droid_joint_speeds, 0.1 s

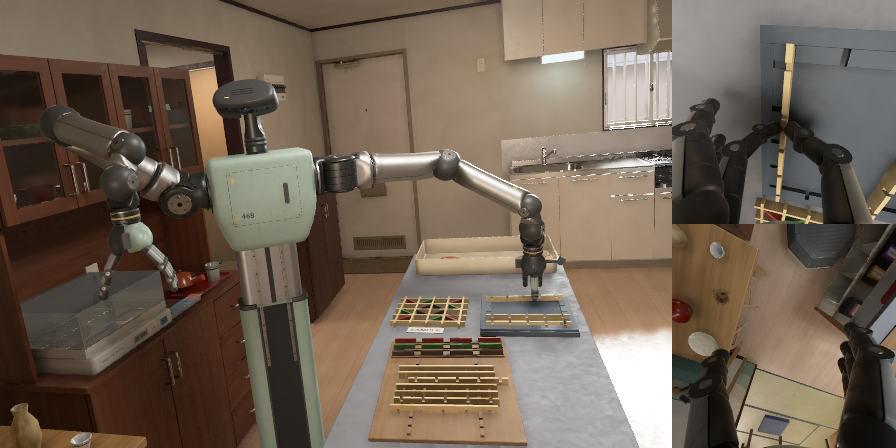R joints -23 134 30 120 -68 34 57, 444 -326 357, 0 0 -100, 0 100 0, 126, tips 0 -75 145, 23 74 147, 0 74 147, -23 74 147. L joints 86 94 -126 57 -60 12 -151, 177 815 43, -13 8 -99, 86 -48 -16, 0, tips 0 9 144, 23 -78 145, 0 -8 146, -23 -78 145. Torso joints 830. Base. Camera 1659 -128 687, -96 20 -20, 23 97 -11

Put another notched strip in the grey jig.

[0.01, -0.01, 0.00, 0.01, 0.00, 0.00, 0.00, 0.00, 0.000, 0.000, 0.000, 0.000, 0.000, 0.000, 0.000, 0.000, 0.000, 0.000, 0.000, 0.000, -0.08, -0.19, -0.09, -0.12, -0.04, 0.05, 0.09, 1.00, 0.000, 0.000, 0.000, 0.000, 0.000, 0.000, 0.000, 0.000, 0.000, 0.000, 0.000, 0.000, 0.000, 0.000, 0.000, 0.00]
